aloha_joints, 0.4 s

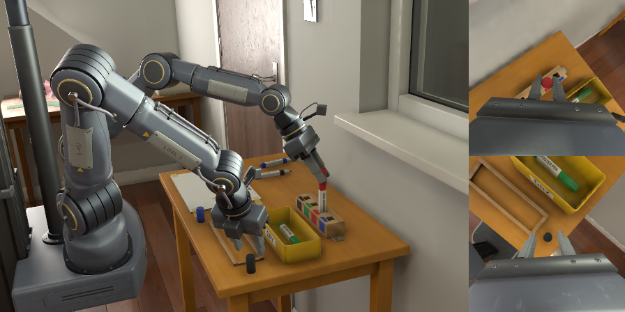R joints 59 9 34 120 -3 37 -72, 380 -321 63, 26 27 -93, 71 -70 0, 44. L joints -41 62 -10 53 -6 46 -4, 621 -186 138, 41 -33 -85, -64 -77 -1, 20. Torso joints 411. Base. Camera 86 -1306 645, 25 91 -34, 96 -29 -6
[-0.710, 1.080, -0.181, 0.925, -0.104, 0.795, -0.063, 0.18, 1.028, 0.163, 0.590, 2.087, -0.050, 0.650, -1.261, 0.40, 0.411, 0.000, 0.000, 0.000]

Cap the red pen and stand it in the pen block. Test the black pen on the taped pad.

[-0.706, 1.088, -0.181, 0.944, -0.105, 0.767, -0.062, 0.00, 1.028, 0.163, 0.590, 2.087, -0.050, 0.650, -1.261, 0.40, 0.410, 0.000, 0.000, 0.000]
